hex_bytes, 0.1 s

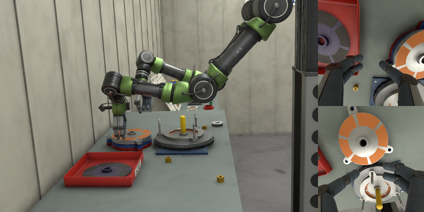R -94 362 1653, 0 100 -1, 31 1 95, 48, tips 0 -33 133, 12 32 135, -12 31 133. L -177 414 1471, 1 100 4, 14 -4 99, 36, tips 0 27 145, 12 -26 147, -12 -26 146. Base. Camera 519, -1 20 98, 100 6 0

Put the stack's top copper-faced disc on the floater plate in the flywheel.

8847B786480680182EAA28007EA8098008147FA8008168017FE7FF804800800800B5B800800800800800800800800800800800800
